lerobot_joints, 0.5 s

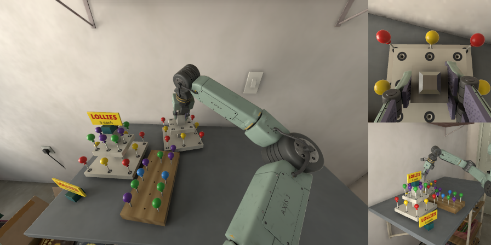R joints 27 101 -63 103 -93 91 43, 728 264 162, 41 30 -86, 58 -82 0, 37. Torso joints 580. Base. Camera 238 35 471, 77 33 -54, 39 -92 0
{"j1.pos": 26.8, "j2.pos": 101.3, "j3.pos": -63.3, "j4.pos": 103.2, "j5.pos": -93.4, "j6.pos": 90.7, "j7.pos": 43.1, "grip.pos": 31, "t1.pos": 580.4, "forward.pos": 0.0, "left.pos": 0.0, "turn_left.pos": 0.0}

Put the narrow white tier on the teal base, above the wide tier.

{"j1.pos": 26.8, "j2.pos": 101.3, "j3.pos": -63.3, "j4.pos": 103.3, "j5.pos": -93.5, "j6.pos": 90.7, "j7.pos": 43.2, "grip.pos": 42, "t1.pos": 580.4, "forward.pos": -0.2, "left.pos": 0.0, "turn_left.pos": 0.0}
